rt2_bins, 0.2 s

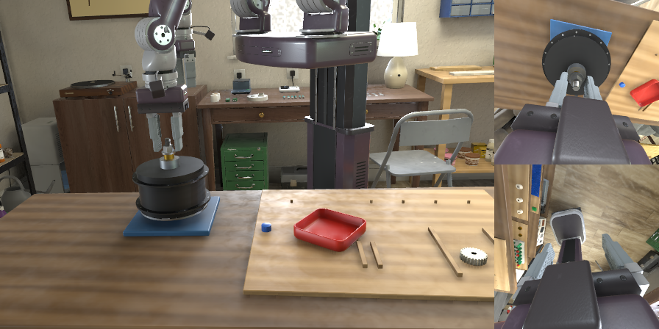R 317 -149 247, 0 0 -100, 0 -100 0, 94. L 498 247 172, -1 -1 -100, -86 51 0, 35. Base. Camera 725 1093 412, -41 -85 -32, -89 45 -4

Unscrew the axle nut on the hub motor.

0 128 128 128 128 128 128 0 128 128 128 128 128 129 255 128 128 128
